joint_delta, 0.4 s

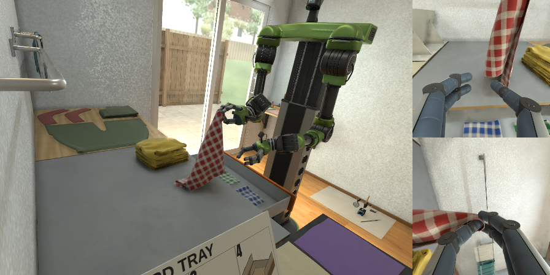R joints -42 14 104 -39 -71 39, 646 81 1165, 98 -1 18, -18 0 98, 0, tips 0 -4 146, 12 3 148, -12 2 147. L joints 4 -18 114 64 -55 31, 546 156 967, 94 -7 -34, -10 -99 -7, 32, tips 0 25 145, 12 -24 147, -12 -25 146. Torso joints 678. Base. Camera 1238 724 1382, -59 -72 -36, -80 59 12

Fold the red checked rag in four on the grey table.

R500500500500500500500t500532477i500472483m500475485 L500500500500500500499t500500500i500500500m500500500
